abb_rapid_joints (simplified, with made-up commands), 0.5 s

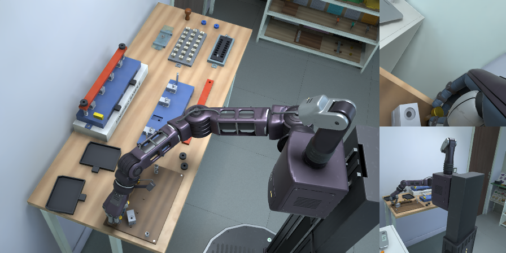R joints 74 9 -83 60 87 -51 -22, 576 101 41, 0 0 -100, 36 93 0, 10, tips 13 27 105, 20 50 106, 5 49 105, -8 34 55, -18 33 50. Torso joints 705. Base. Camera 381 614 1284, 1 -59 -80, -99 -13 8
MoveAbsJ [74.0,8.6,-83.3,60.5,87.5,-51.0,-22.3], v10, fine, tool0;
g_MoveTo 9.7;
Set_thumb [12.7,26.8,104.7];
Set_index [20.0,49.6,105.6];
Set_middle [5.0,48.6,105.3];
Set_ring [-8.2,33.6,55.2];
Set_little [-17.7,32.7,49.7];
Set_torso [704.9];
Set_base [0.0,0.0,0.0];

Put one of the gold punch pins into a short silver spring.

MoveAbsJ [78.9,13.4,-84.5,67.9,89.3,-53.0,-17.2], v80, fine, tool0;
g_MoveTo 0.0;
Set_thumb [13.7,37.8,101.7];
Set_index [19.0,44.6,103.7];
Set_middle [4.9,43.0,103.5];
Set_ring [-8.2,33.6,51.2];
Set_little [-16.7,32.8,46.2];
Set_torso [703.5];
